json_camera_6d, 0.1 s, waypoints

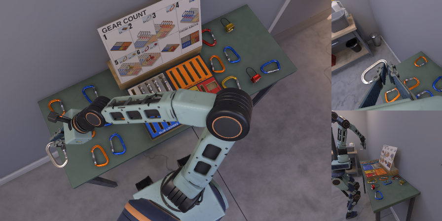R -375 105 888, -69 36 62, -21 -93 31, 8. Base. Camera 1143, 0 -32 -95
{"arm": {"position": [-0.375, 0.105, 0.888], "rotation": [-0.689, -0.085, -0.720, -0.207, -0.928, 0.309], "gripper": 0.008}, "base": [0.000, 0.000, 0.000]}

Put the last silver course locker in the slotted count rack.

{"arm": {"position": [-0.374, 0.102, 0.887], "rotation": [-0.701, -0.075, -0.709, -0.208, -0.930, 0.304], "gripper": 0.000}, "base": [0.000, 0.000, 0.000]}
